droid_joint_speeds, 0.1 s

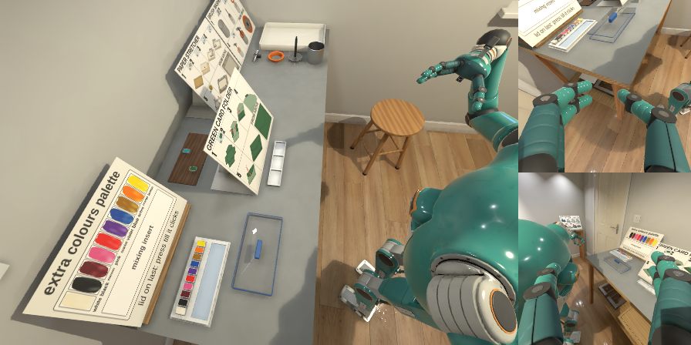R joints 36 56 39 129 139 -77 64, 292 -198 388, 3 99 -11, 99 -1 12, 126, tips 0 -75 146, 12 74 147, -12 74 147. L joints -45 30 74 98 125 -85 -1, 76 606 111, 78 -27 -57, -45 -87 -21, 36, tips 0 27 145, 12 -26 146, -12 -26 147. Torso joints 432. Base. Camera 255 510 847, 42 -34 -84, -70 -71 -7

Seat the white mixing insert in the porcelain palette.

[0.00, 0.00, 0.00, 0.00, 0.00, 0.00, 0.00, 0.00, 0.000, 0.000, 0.000, 0.000, 0.000, 0.000, 0.000, 0.000, 0.000, 0.02, -0.04, -0.10, 0.42, -0.09, 0.21, 0.25, 0.56, 0.000, 0.000, 0.000, 0.000, 0.000, 0.000, 0.000, 0.000, 0.000, 0.000, 0.000, 0.000, 0.00]
